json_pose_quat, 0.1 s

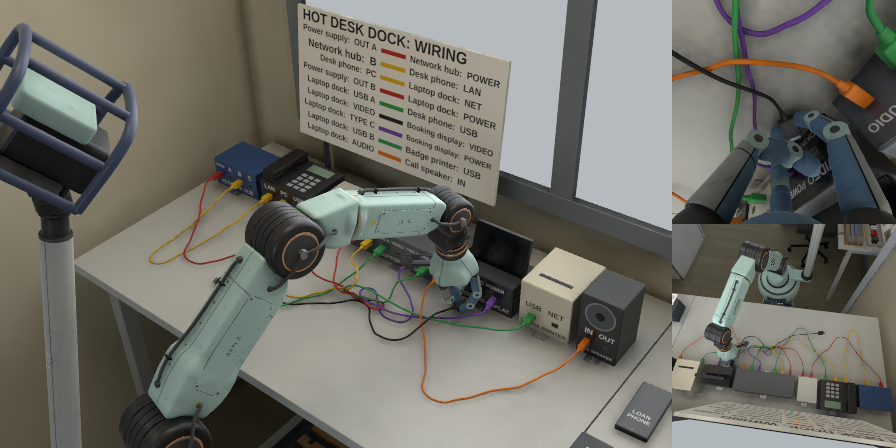R 609 -144 22, 14 0 -99, 99 0 14, 25, tips 0 28 102, 14 13 149, -14 -1 147. Base. Camera -504 -883 1179, 59 56 -58, 65 -76 -7
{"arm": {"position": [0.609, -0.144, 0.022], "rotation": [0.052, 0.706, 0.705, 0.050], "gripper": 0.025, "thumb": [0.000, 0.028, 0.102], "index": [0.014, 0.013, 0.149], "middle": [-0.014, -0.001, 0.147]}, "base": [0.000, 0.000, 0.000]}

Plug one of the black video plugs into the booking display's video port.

{"arm": {"position": [0.609, -0.144, 0.019], "gripper": 0.009, "index": [-0.007, 0.004, 0.138], "middle": [0.007, 0.003, 0.139]}}
